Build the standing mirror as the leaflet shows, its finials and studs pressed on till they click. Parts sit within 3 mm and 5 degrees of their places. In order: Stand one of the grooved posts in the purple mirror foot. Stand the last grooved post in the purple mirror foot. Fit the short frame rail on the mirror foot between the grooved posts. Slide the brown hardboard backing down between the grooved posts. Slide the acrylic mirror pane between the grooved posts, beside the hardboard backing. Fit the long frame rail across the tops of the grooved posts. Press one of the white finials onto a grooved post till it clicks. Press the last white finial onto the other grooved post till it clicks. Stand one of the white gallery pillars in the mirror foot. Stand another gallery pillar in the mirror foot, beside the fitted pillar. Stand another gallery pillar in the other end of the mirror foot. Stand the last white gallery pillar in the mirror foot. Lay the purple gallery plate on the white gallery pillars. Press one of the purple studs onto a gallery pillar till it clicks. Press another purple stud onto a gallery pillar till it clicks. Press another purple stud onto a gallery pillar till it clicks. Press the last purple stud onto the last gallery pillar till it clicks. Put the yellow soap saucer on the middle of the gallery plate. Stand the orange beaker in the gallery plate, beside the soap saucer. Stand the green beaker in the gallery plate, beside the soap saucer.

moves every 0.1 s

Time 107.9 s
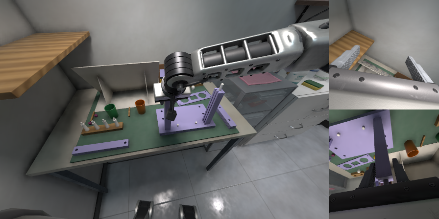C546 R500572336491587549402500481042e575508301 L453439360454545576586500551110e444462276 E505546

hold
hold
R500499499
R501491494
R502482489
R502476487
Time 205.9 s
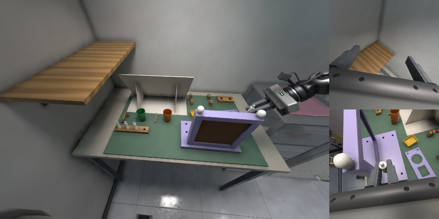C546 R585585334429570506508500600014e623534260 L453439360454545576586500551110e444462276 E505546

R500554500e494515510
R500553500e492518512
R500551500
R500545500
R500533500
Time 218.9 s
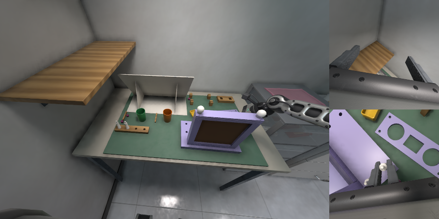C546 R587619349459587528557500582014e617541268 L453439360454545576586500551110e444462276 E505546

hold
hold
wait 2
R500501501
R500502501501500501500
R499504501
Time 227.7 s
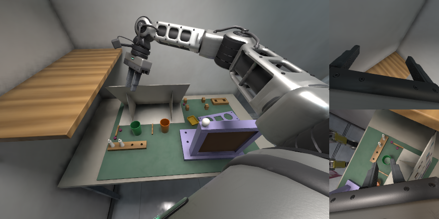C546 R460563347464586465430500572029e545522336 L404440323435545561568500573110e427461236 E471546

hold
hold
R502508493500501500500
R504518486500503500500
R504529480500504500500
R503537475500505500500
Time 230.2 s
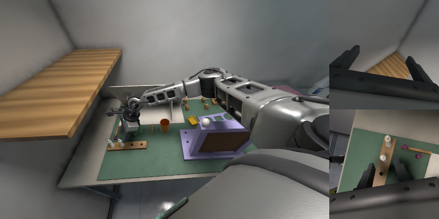C546 R445617321457587475449500586045e537546333 L404440323435545561568500573110e426461236 E471546

R497507497
R494515495
R491520493
R490520494
R492516495
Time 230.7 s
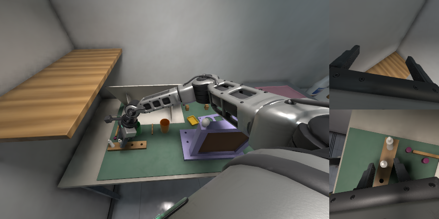C546 R441625318457587475449500586045e533551331 L404440323435545561568500573110e426461236 E471546

R495511497
R498506499
hold
hold
R500499500500500500460
R500499500500500500460
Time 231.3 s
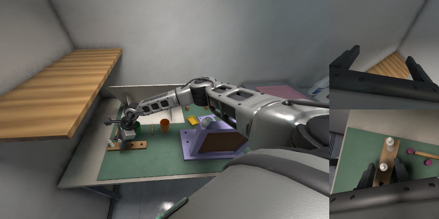C546 R440627317457587475449500586037e531553330 L404440323435545561568500573110e426461236 E471546

R500500500500500500463
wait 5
R499501500
hold
hold
hold
R500491500
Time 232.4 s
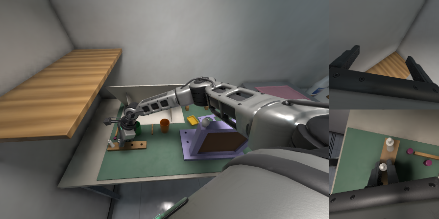C546 R440627317457587475449500586014e531553330 L404440323435545561568500573110e426461236 E471546

R501480500
R506474500500497500500
R514475500500494500500
R529481501499491500500
R543489502499488500500
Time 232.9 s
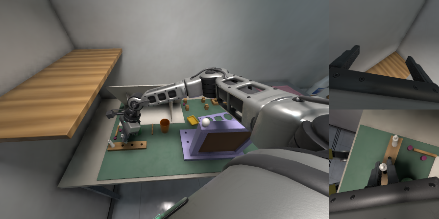C546 R450615318460587470441500580014e538546333 L404440323435545561568500573110e427461236 E471546

R551495502500486500500
R554499501500485500500
R555501501500485500500e541494497
R555502502499485500500e539493495
R555503503499485499500
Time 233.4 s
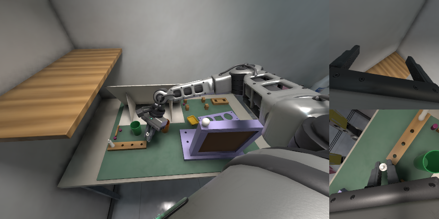C546 R479615320469586460421500561014e562543333 L404440323435545561568500573110e427461236 E471546

R555503502500486499500
R555502502500486500500
R555503503500485500500
R555503503500485499500
R554502502500485499500
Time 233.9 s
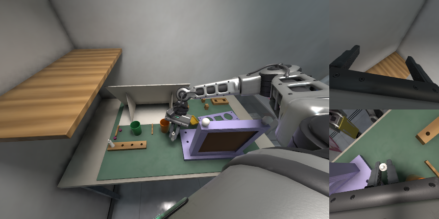C546 R510616322481587454407500537014e581540326 L404440323435545561568500573110e427461236 E471546

R550503502500486500500
R544505502500488500500
R532508502500491499500
R518510502500494499500
R507507501
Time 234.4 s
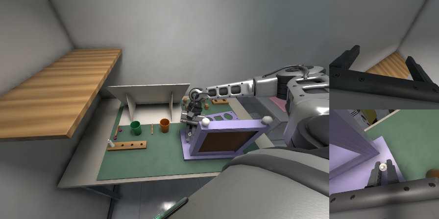C546 R528620323490587451402500520014e590538321 L404440323435545561568500573110e427461236 E471546

hold
R500500500
hold
R500500500
R499501500
R499502500500500501500
R500504500
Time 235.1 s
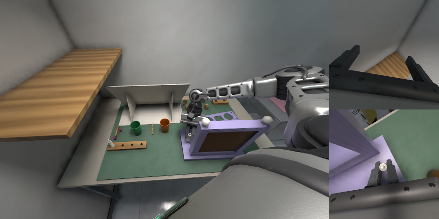C546 R528621323489587451402499520014e590539321 L404440323435545561568500573110e427461236 E471546

R500506500
R500507500e496500503
R500508500
R500511500
R500510500
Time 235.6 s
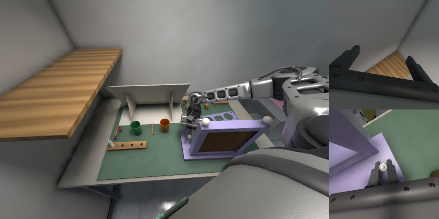C546 R528625323489587451402499520014e588540321 L404440323435545561568500573110e427461236 E471546

R500505500
hold
R500501500
hold
R500501500500500500515
hold
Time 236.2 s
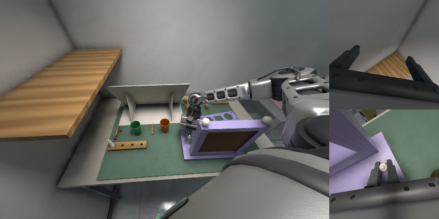C546 R528626323489587451402499520028e588540322 L404440323435545561568500573110e427461236 E471546

hold
hold
R500498501
R501491505
R502483510
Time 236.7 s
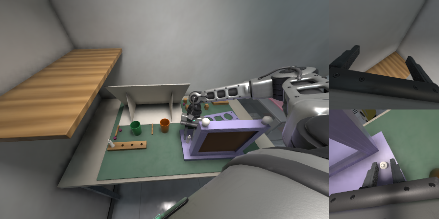C546 R528623324489587451402499520029e588540321 L404440323435545561568500573110e427461236 E471546

R503477513
R502476513
R494480510500502500500
R484486507500505500500
R470493502500508500500
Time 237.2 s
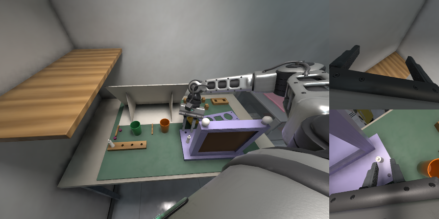C546 R525613329488587452403499524029e589537322 L404440323435545561568500573110e427461236 E471546

R458498498500511500500
R451501495499512500500
R448501494500512500516e472505515
R447501494500513500500e471504514
R448501495500513500500e469504513
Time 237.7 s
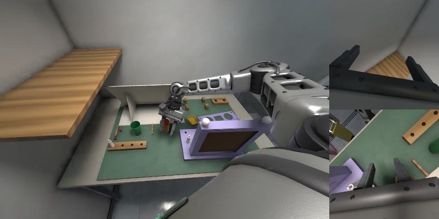C546 R499613327477587455411500545045e575540329 L404440323435545561568500573110e427461236 E471546

R448502495500513500500e468506511
R447501495500513500500
R448501496500513501500
R448501496500513501500
R448501495501513500500
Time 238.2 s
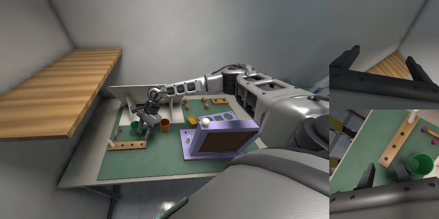C546 R467614323466586462426500567045e555543334 L404440323435545561568500573110e427461236 E471546

R448501495501513500500
R448501496500513500500
R448501496500513500500
R452501496500512501500
R459502497501511501500e466498495
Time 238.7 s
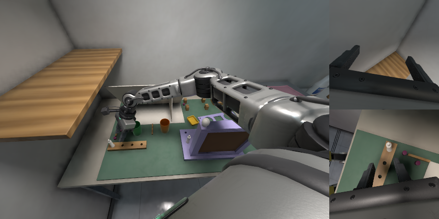C546 R440615320458586471444500583045e533546332 L404440323435545561568500573110e427461236 E471546

R471504498501508500500e474499495
R482505499500505500500
R492504500
hold
hold
hold
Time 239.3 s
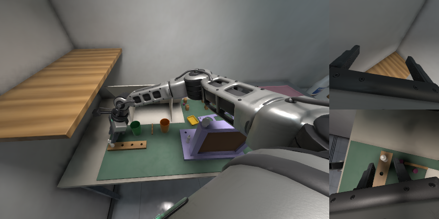C546 R433616320457586474449500586045e525546330 L404440323435545561568500573110e427461236 E471546

hold
R497508497
R493516495
R491520494
R491519494
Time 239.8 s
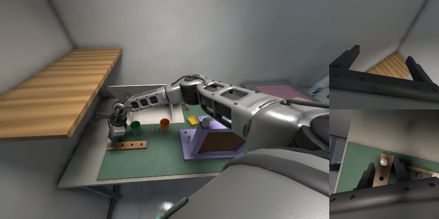C546 R430623318457586474449500586045e522550328 L404440323435545561568500573110e427461236 E471546

R493516495
R494511497
R497506499
hold
hold
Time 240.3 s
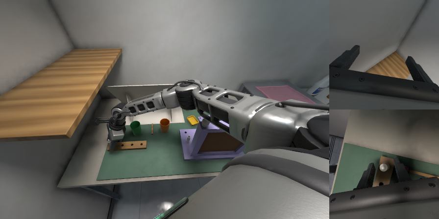C546 R428627316457586474449500586045e518553326 L404440323435545561568500573110e427461236 E471546

R500500500501501500460
R500500500500501500460
R500500500500500500460
R500500500500500500485
hold
hold
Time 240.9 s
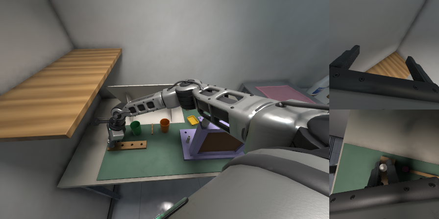C546 R428627316456586475450500586014e518553326 L404440323435545561568500573110e427461236 E471546

hold
hold
R500490500
R502479501
R507473502500499500500
R515475502500497500500
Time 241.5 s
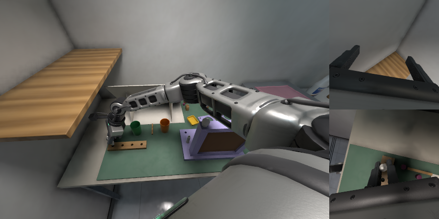C546 R430618317457586475449499586014e521548328 L404440323435545561568500573110e427461237 E471546

R529481505500496500500
R543489508499496500500
R551495510499496500500
R554500510500495500500
R554502510500495499500e547493502
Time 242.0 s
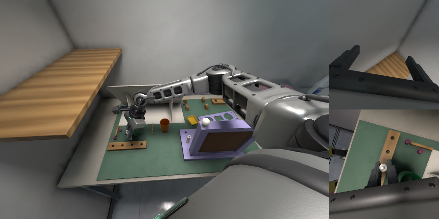C546 R455614322459586471442499581014e543544334 L404440323435545561568500573110e427461236 E471546

R554502510500495499500
R553502511500495500500
R554503510499495500500
R554502510499495500500
R554502510500495499500
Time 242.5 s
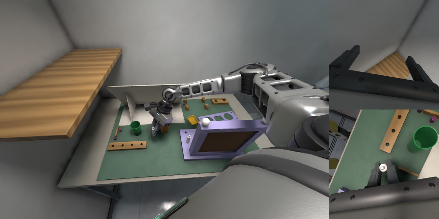C546 R485615328461586468435499576014e569541331 L404440323435545561568500573110e427461236 E471546

R554502511500495499500
R553502511500495500500
R554502511500495500500
R553502510500495500500
R549503510500496500500e523491485
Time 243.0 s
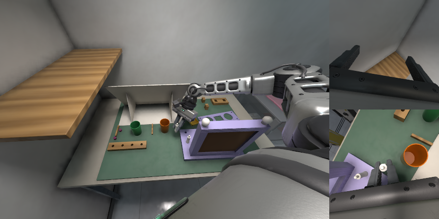C546 R511616334464586465429499570014e588538322 L404440323435545561568500573110e427461236 E471546

R544505508500496499500
R531508506500497499500
R518510503499498500500
R508507502500499500500
hold
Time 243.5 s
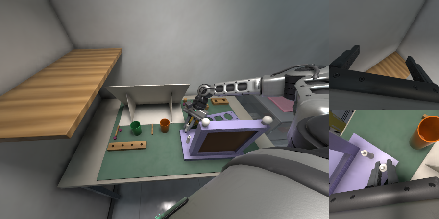C546 R526620337466586463426500567014e593537318 L404440323435545561568500573110e427461236 E471546

hold
hold
R499501500
R498502500499500500500
R499505500
R500506500
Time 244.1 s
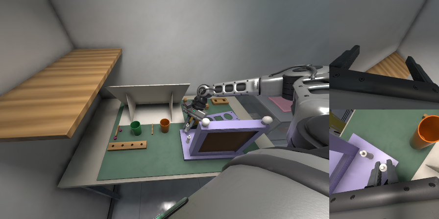C546 R526621337466586462426500567014e593537319 L404440323435545561568500573110e427461236 E471546

R500507500
R500508500
R500510499
R500510500
R500506500
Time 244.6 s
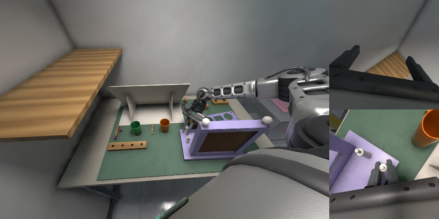C546 R526625337466586462426500567014e591539319 L404440323435545561568500573110e427461236 E471546

hold
hold
R500501499500500500515
hold
hold
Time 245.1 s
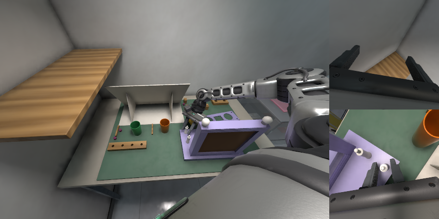C546 R526626337466586462426500567029e591540319 L404440323435545561568500573110e427461236 E471546

R500500501
R501498501
R503491504
R506483508
R509477510
R512475511501500499500
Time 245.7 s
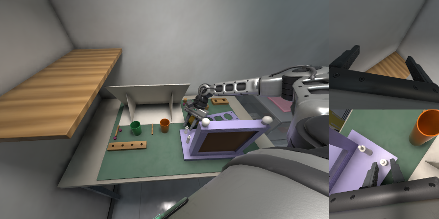C546 R528620340466586462426500567029e593537318 L404440323435545561568500573110e427461236 E471546

R517479515504504496500
R523488518508509492500
R532499521511513487500
R541509524513515484540
R545516525513516483540
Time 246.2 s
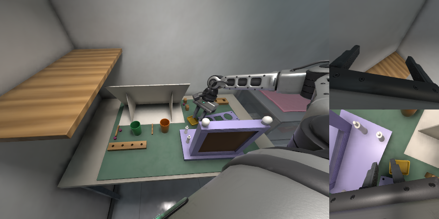C546 R543615351478596483439500579040e600532313 L404440323435545561568500573110e427461236 E471546

R546520524512516482540
R546521524510516480540
R545520523509516480530
R541518520508515482500e492502509
R536515516507513484500e491504509
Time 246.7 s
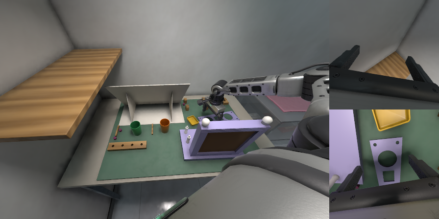C546 R568626364511599503466501594110e599533313 L404440323435545561568500573110e427461236 E471546

R527510513505509487500e491505509
R518508507502506491500
R509503505501503496500
hold
hold
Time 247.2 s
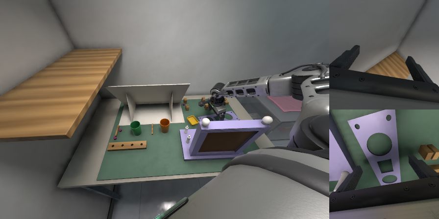C546 R576630368525597506476500597110e596535316 L404440323435545561568500573110e427461236 E471546

R499500499500500500500
hold
hold
R502509500
R503517500
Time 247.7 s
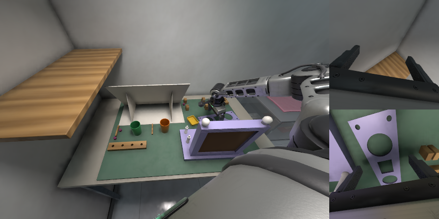C546 R576630368525597506476500597110e596535316 L404440323435545561568500573110e427461236 E471546

R503517500
R502513500
R502507500
hold
hold
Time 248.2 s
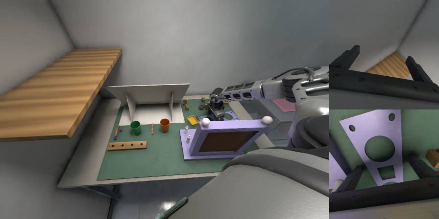C546 R578637368525597506476500597110e594538318 L404440323435545561568500573110e427461236 E471546

R500500500500500500460
R500500500500500500460
R500500500500500500460
R500500500500500500490
R500500500500500500490
R500500500500500500490
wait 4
R500490500
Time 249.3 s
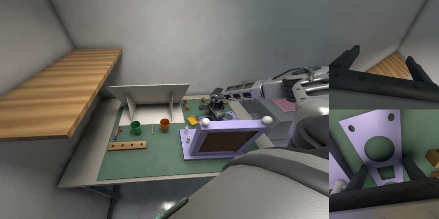C546 R578637368525597506476500597082e594538317 L404440323435545561568500573110e427461236 E471546

R499479500500501500500
R498468498500502500500
R496461496500503500500
R493460491500504500500
R488462486500504500500
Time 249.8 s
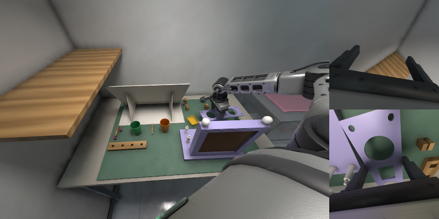C546 R576620366525597505480500598082e600532312 L404440323435545561568500573110e427461236 E471546

R483469480500504500500
R479477475499503500500
R475486470499503500500
R471494466500504500500
R469500463500504500500
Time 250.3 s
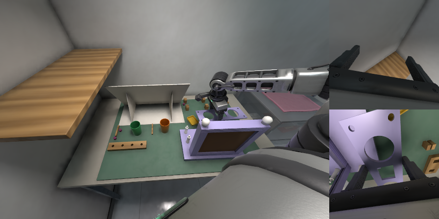C546 R564608351525597504487499599082e604529308 L404440323435545561568500573110e427461236 E471546

R469503463499504500500
R471505466499504500500
R475506471500503500500
R483508480500502500500
R490509488499502500500
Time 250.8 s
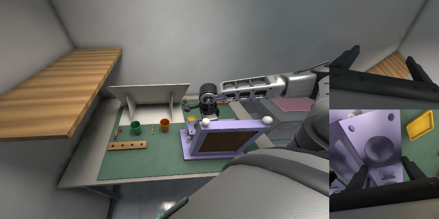C546 R550611334525597502493499600082e600532312 L404440323435545561568500573110e427461236 E471546

R496507495
hold
hold
R500499500
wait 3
R500499500
hold
hold
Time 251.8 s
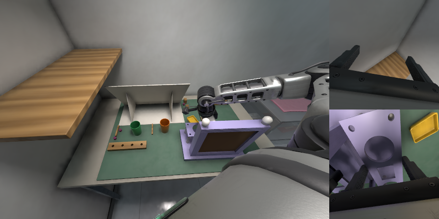C546 R549613333525597501494500600082e599533313 L404440323435545561568500573110e427461236 E471546

hold
R500501500e498498502
R499502500e499498502
R499504501e499499502
R500505500
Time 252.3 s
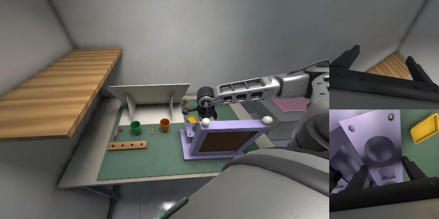C546 R549614333525597501494500600082e599532314 L404440323435545561568500573110e427461236 E471546

R500506500
R500507500
R500508500
R500508500
R500505499
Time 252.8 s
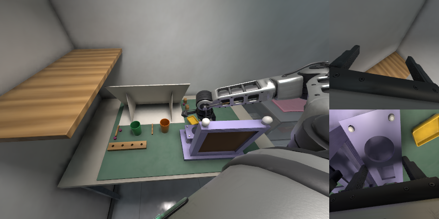C546 R549618333525597501494500600082e598533315 L404440323435545561568500573110e427461236 E471546

hold
hold
hold
R500500500500500500515
hold
hold
